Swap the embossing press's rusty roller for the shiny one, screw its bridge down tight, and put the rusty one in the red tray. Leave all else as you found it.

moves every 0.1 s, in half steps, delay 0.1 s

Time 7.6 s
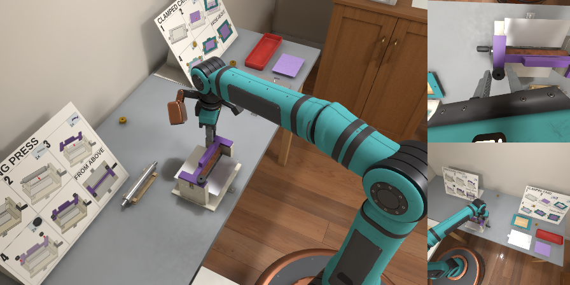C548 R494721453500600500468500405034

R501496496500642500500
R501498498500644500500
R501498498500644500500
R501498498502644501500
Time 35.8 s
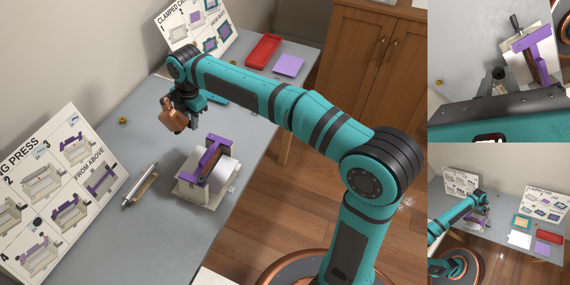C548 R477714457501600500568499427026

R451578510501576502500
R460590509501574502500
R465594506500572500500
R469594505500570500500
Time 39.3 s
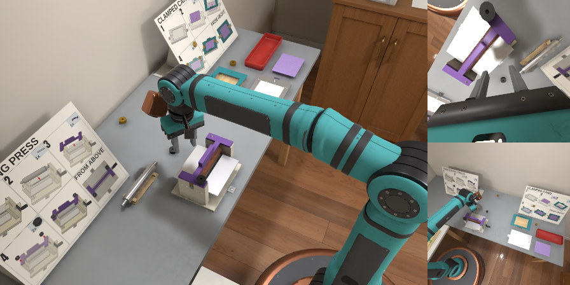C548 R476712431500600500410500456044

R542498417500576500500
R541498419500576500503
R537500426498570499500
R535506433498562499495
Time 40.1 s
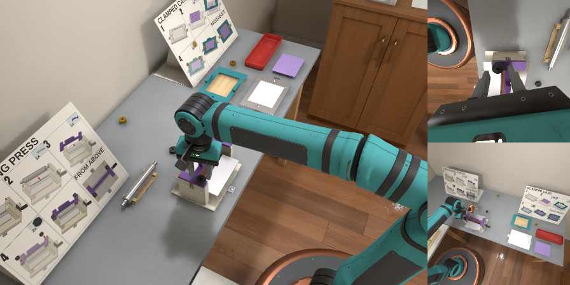C548 R487715410500600500403500524039

R503530497
hold
hold
hold
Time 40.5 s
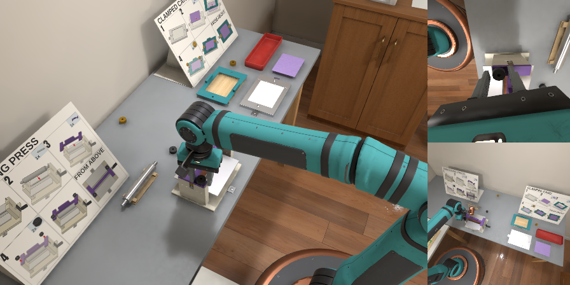C548 R487721409500600500404500527039

hold
R502498499500500500461
hold
hold
hold
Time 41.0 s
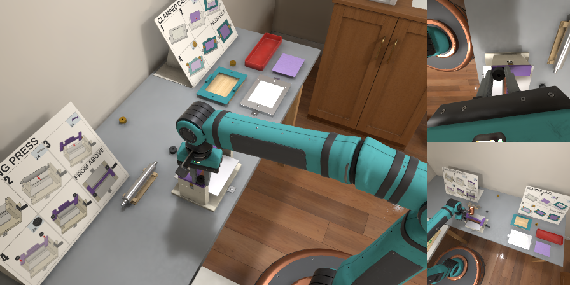C548 R487721409500600500404500527026

R502498499500476500500
R502498499500432500500
R502498499500392500500
R502498499500370500500
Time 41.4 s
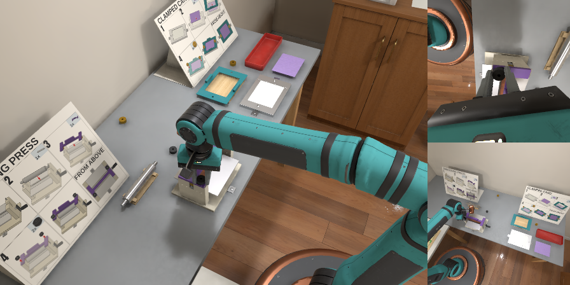C548 R487721409500600500401500514025

R502498499500362500500
R501498498500360500500
R501498498500360500500
R501498498501360498500
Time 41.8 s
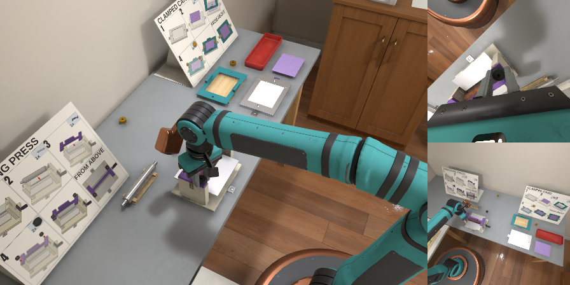C548 R487721409500600500426500432025

R501498498501360498500
R501498498501360498500
R501498498500360500500
R501498498500360500500
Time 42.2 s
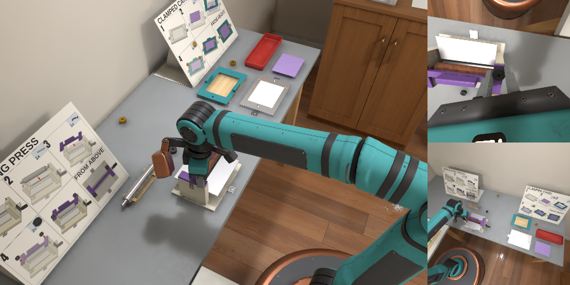C548 R487721409500600500499500400025

R501498498500360500500
R501498496501360498500
R501498496501360498500
R501498496500360500500
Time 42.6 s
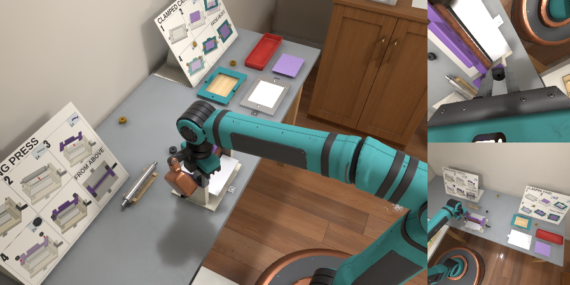C548 R487721410500600500572500431025

R501498496500358500500
R501498496500358500500
R501498496500360500500
R501498496500360500500
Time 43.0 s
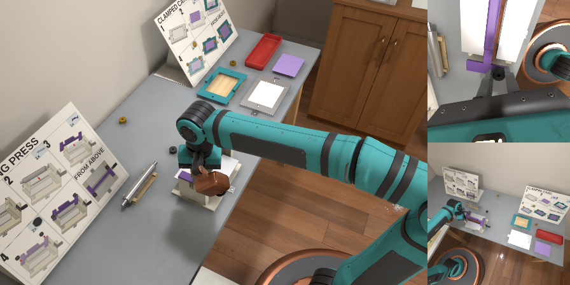C548 R487721410500600500600500506025

R501498496500378500500
R501498496500408500500
R501498496500442500510
R503498497500472500509
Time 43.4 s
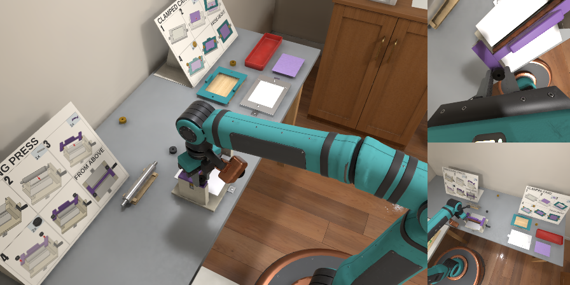C548 R487721410500600500575500566025

hold
R502498499500498500500
R501498498
hold
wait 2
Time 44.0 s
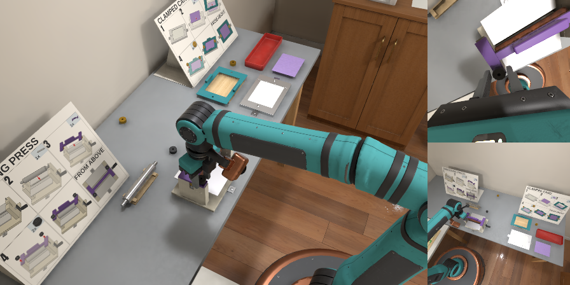C548 R487721409500600500569500572034

R502498499500546500500
R502498499500592500500
R502498501500628500500
R502498501500638500500
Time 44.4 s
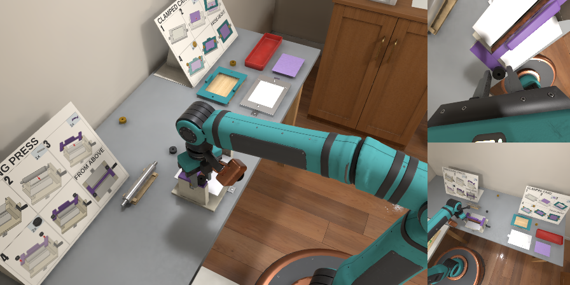C548 R487721409500600500583500556034

R500498500500642500500
R501498498500642500500
R501498498501644502500
R502498499501644502500
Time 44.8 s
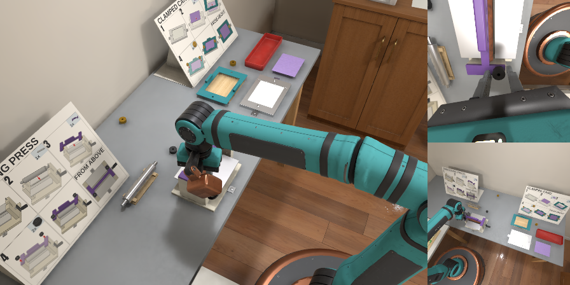C548 R487721409501600500595499468034

R502496499501642502500
R502498499499642502500
R502498499500642500500
R502498499500642500500
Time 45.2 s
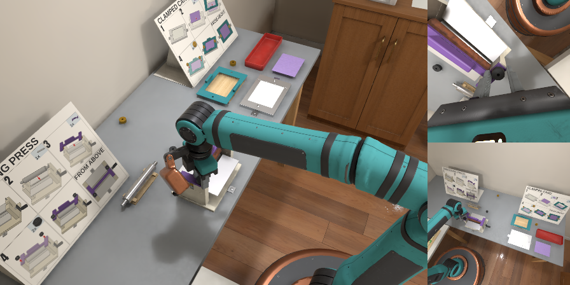C548 R487721409500600500539500408034

R502498501500642500500
R500498500501642502500
R501498498501644502500
R501498498502644501500
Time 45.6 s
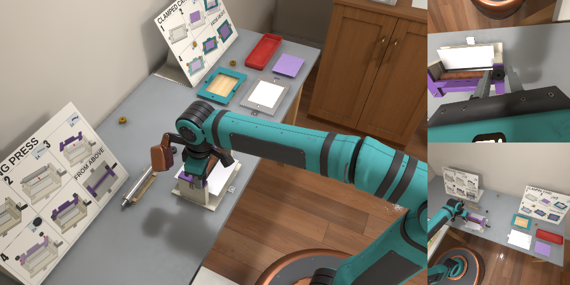C548 R487721409500600500468500405034

R502498499500642500500
R502498499500642500500
R502498499500642500500
R502498499500642500500
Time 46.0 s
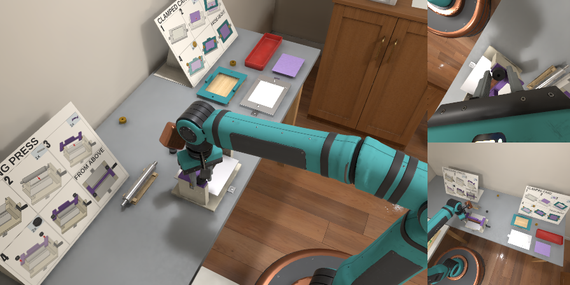C548 R487721409500600500405500470034

R501498498500642500500
R500498500500644500500
R501498498501644498500
R502498499501642498500
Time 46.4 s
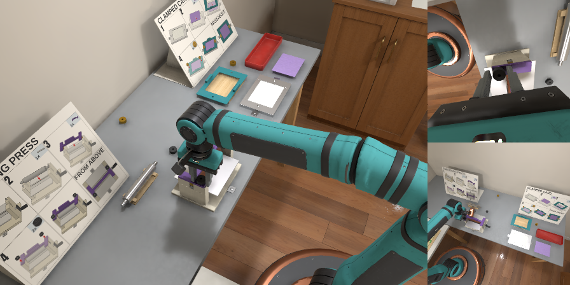C548 R487721409500600500414500550034

R502498499501642498500
R502498501500642500500
R500498500500642500500
R500498500500636500500
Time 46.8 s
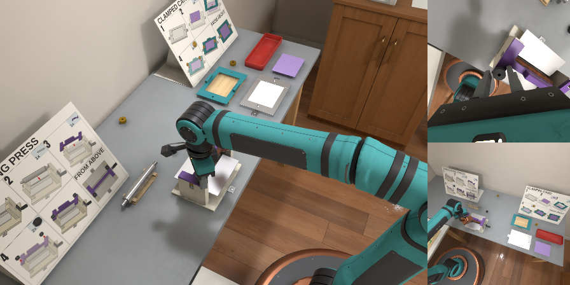C548 R487721409500600500469500595034

R501498498500596500500
R502498499500552500500
hold
R502498499500504500466
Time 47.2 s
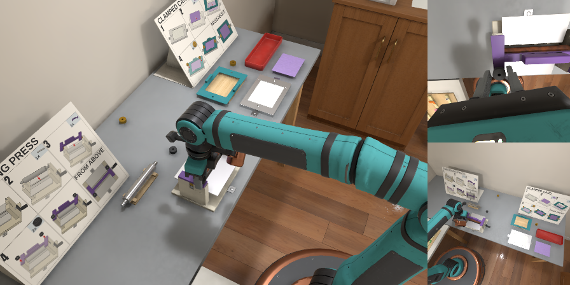C548 R487721409500600500531500595034

hold
R501498498500500500500
R501498498
R501498498500492500500
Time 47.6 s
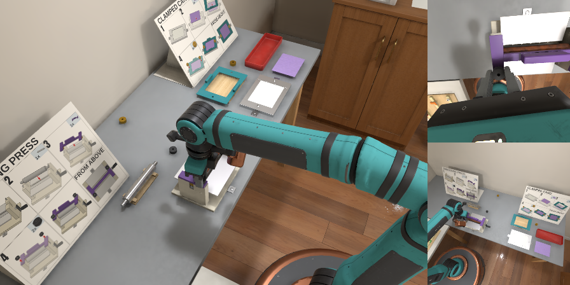C548 R487721409500600500532500595025

R501498498500454500500
R501498498500410500500
R501498498500378500500
R501498498500364500500
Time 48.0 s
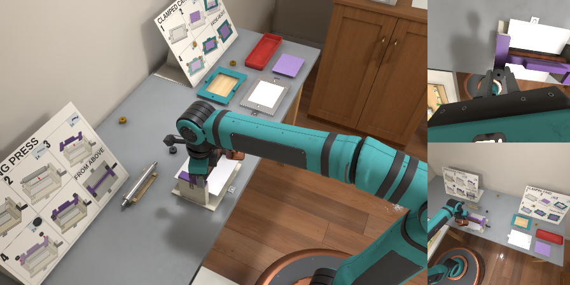C548 R487721409500600500502500600025

R501498498500360500500
R501498496500360500500
R501498496500360500500
R501498496500358500500
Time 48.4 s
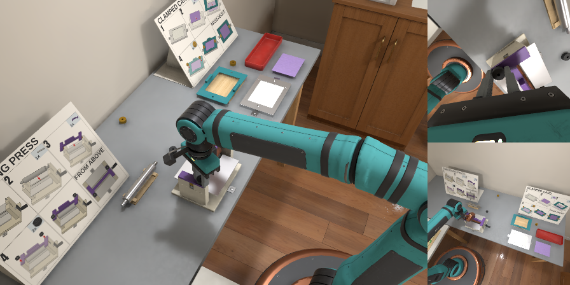C548 R487721409500600500437500578025

R501498496500358500500
R501498496500358500500
R501498496500358500500
R501498496500358500500
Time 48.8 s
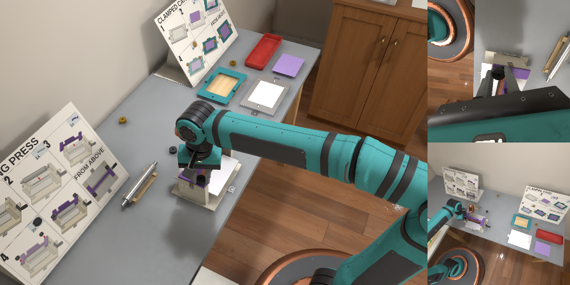C548 R487721410500600500400500507025

R501498496500358500500
R501498496500360500500
R501498496500360500500
R503498497500358500500
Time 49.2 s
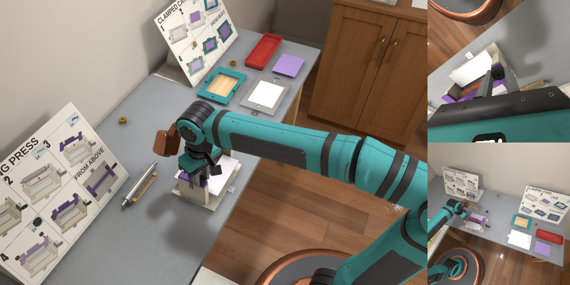C548 R487721409500600500434500425025

R503498497500358500500
R503498497501358498500
R503498497501358498500
R503498497501358498500
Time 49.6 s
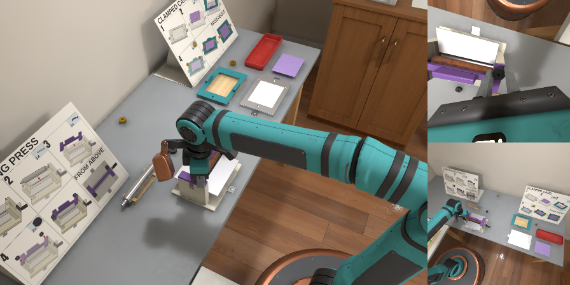C548 R487721409500600500509500400025

R503498497501358498500
R503498497501360498500
R502498499501360498500
R502498499501358498500
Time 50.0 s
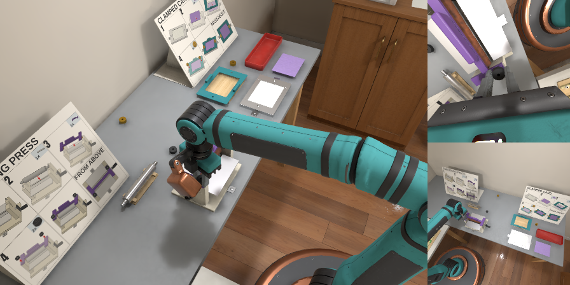C548 R487721409500600500572500431025

R502498499501358498500
R502498499501360498500
R502498499501360498500
R502498499501366498500
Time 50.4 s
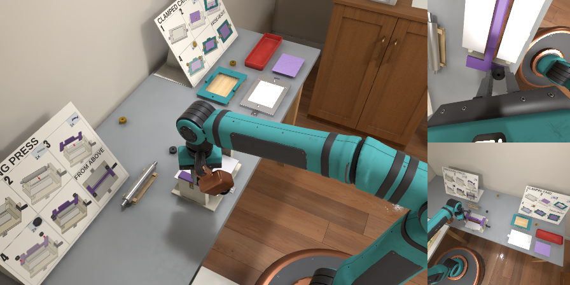C548 R487721409500600500599500516025

R501498498501392498500
R501498498500424500510
R501498498500458500509
hold
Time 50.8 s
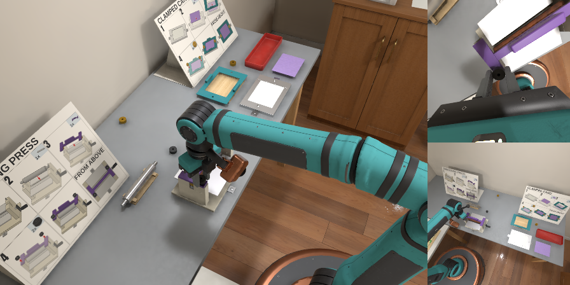C548 R487721409500600500575500566027

hold
hold
hold
R502498499500546500500
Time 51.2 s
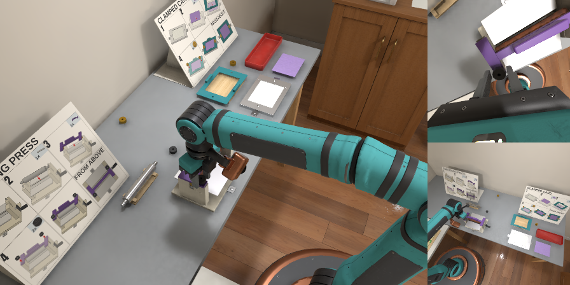C548 R487721409500600500569500572034

R502498499500594500500
R502498499500628500500
R502498501500640500500
R502498501500642500500
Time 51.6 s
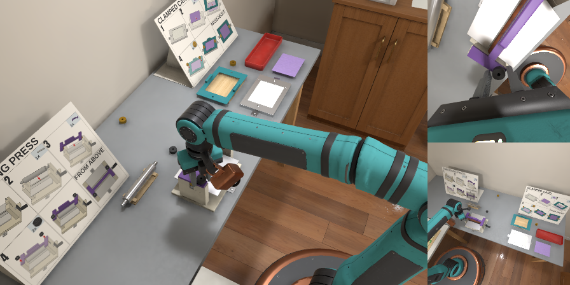C548 R487721409500600500596500529034

R500498500500642500500
R501498498500642500500
R501498498500644500500
R502496499502644501500
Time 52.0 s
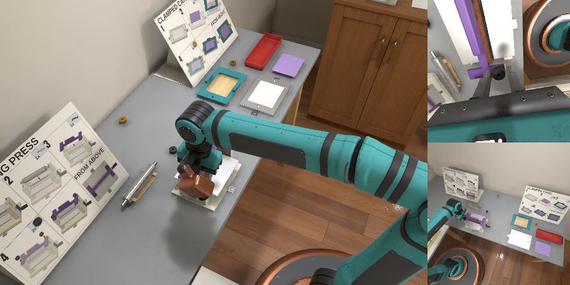C548 R487721409501600500586499449034

R502496499502644501500
R502498499501642502500
R502498499501642502500
R502498499499642502500
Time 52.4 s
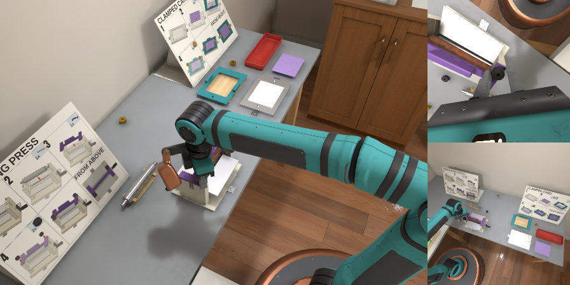C548 R487721409501600500529500404034

R502498499500642500500
R500498500500644500500
R500498500502644501500
R501498498502644501500
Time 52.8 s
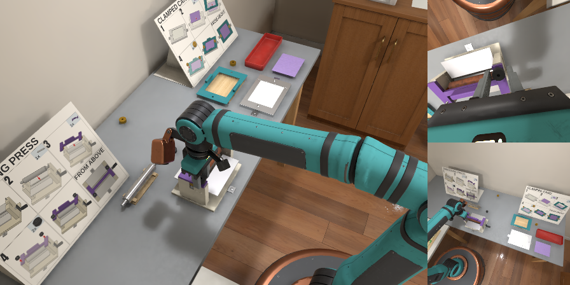C548 R487721409500600500440500420034

R502498499502642501500
R502498499500642500500
R502498499500642500500
R501498498500642500500
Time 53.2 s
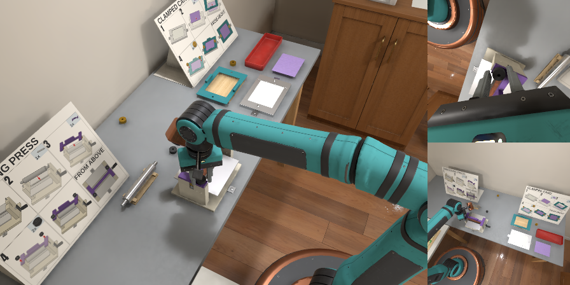C548 R487721409500600500400500490034

R501498498500642500500
R501498498500644500500
R502498499500644500500
R502498501501644498500
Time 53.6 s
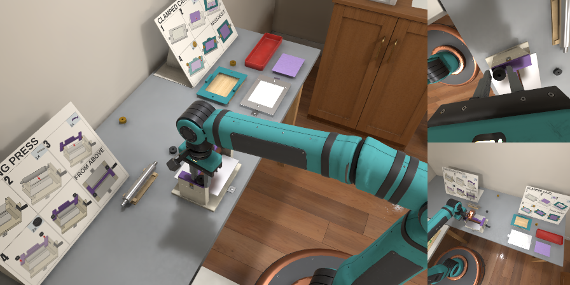C548 R487721409500600500426500567034

R502498501501642498500
R500498500500642500500
R501498498500634500500
R502498499500596500500
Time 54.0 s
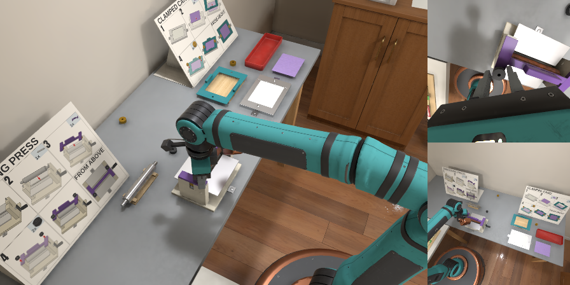C548 R487721409500600500500500600034

R502498499500552500500
hold
R502498499500506500466
hold
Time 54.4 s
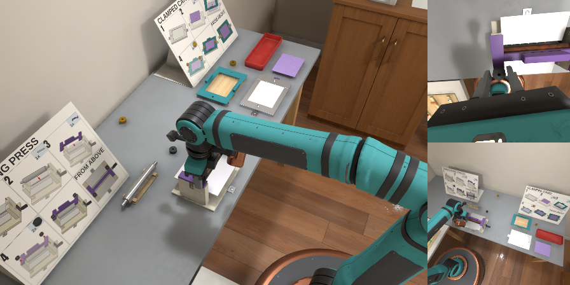C548 R487721409500600501532500595031

R501498498
hold
R501498498500492500500
R501498498500454500500
R501498498500410500500
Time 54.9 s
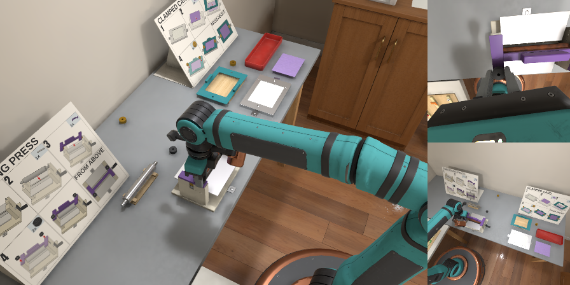C548 R487721409500600500530500595025

R501498498500378500500
R501498498500364500500
R501498498500360500500
R501498496500358500500
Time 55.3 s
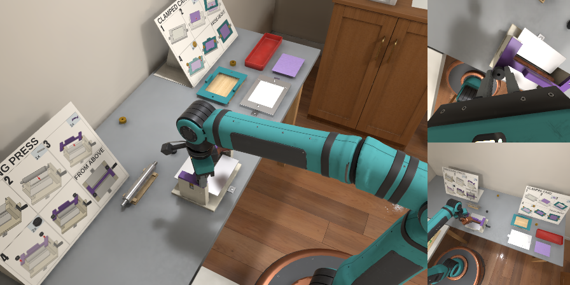C548 R487721409500600500464500593025

R501498496500358500500
R501498496500358500500
R501498496500358500500
R501498496500358500500
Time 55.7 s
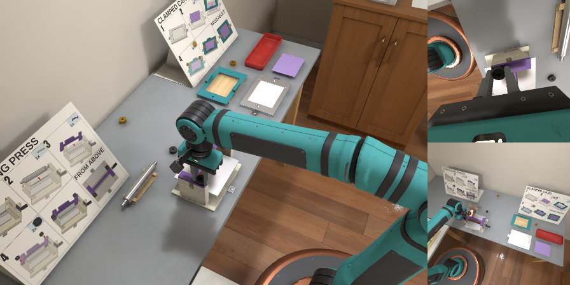C548 R487721410500600500407500538025

R501498496500358500500
R501498496500358500500
R501498496500358500500
R501498496500358500500
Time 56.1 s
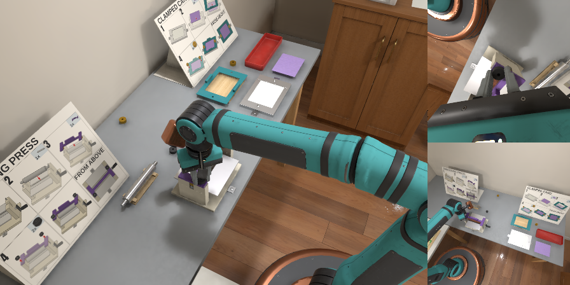C548 R487721410500600500409500458025

R503498497500360500500
R503498497500360500500
R503498497500358500500
R503498497500358500500
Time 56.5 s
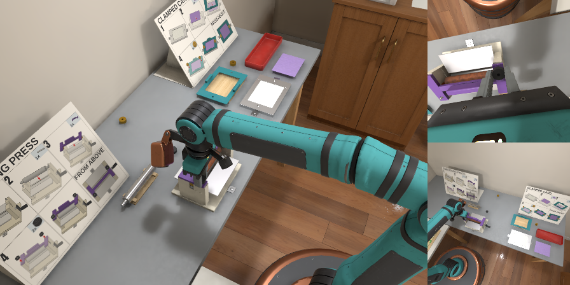C548 R487721409500600500468500405025

R503498497500358500500
R503498497501358498500
R503498497501358498500
R503498497501358498500
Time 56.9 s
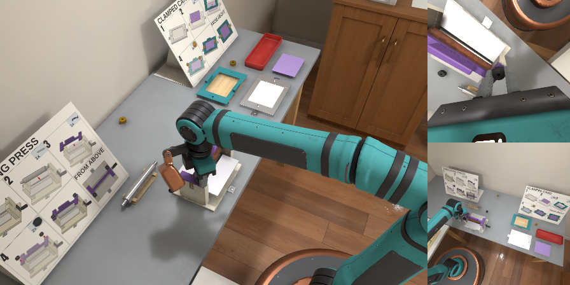C548 R487721409500600500548500412025

R502498499501360498500
R502498499501360498500
R502498499501358498500
R502498499500358500500
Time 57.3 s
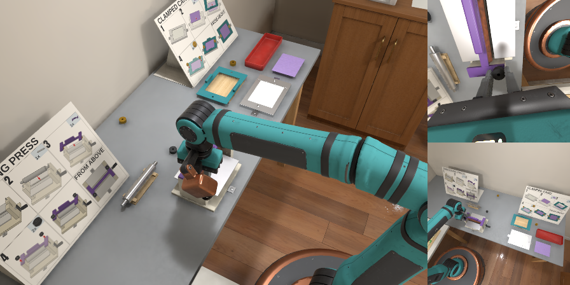C548 R487721409500600500597500475025

R502498499500360500500
R502498499500366500500
R501498498500392500500
R501498498500424500510
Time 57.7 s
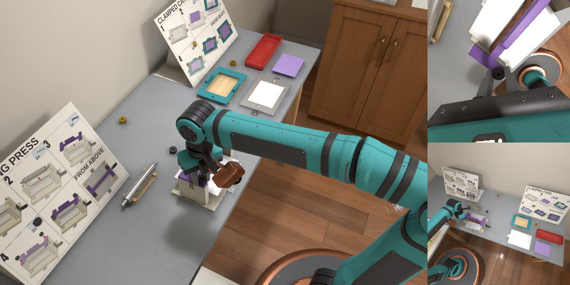C548 R487721409500600500585500552025

R501498498500460500509
R501498498502482501500
hold
hold
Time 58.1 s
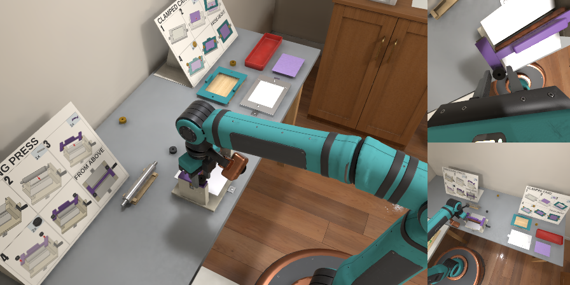C548 R487721409500600500570500572034

hold
R502498501500546500500
R502498499500594500500
R502498499500628500500
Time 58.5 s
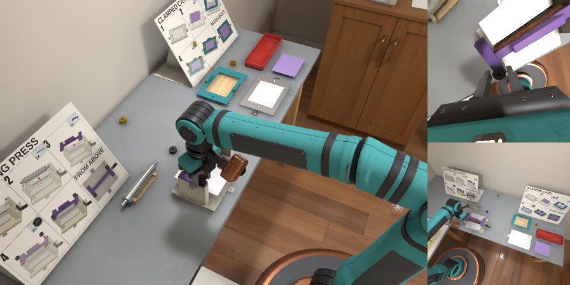C548 R487721409500600501573500568034

R502498499499640502500
R502498501499642502500
R502498501499642502500
R501498498500642500500
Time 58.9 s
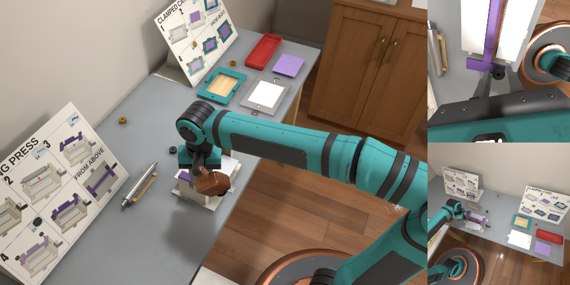C548 R487721409500600500599500487034

R501498498500642500500
R501498498499642502500
R502498501499642502500
R502498499499642502500
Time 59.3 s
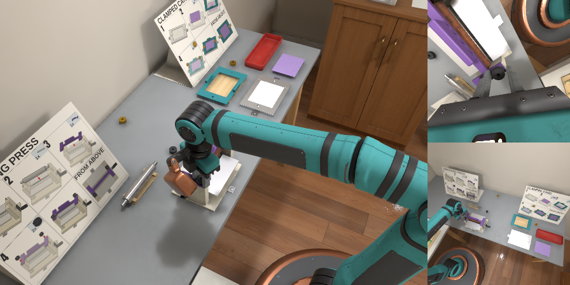C548 R487721409500600500558500418034

R502498499500644500500
R502498499502644501500
R502498499502642501500
R501498498502642501500
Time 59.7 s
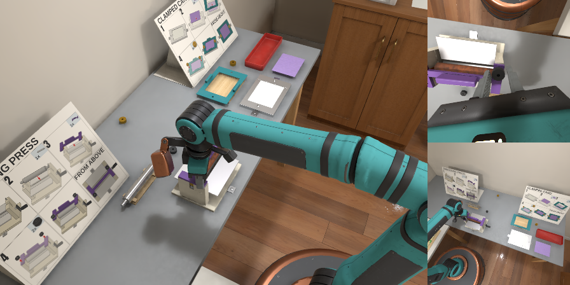C548 R487721409500600500478500403034

R501498498500642500500
R500498500500642500500
R502498501502642501500
R502498499502642501500
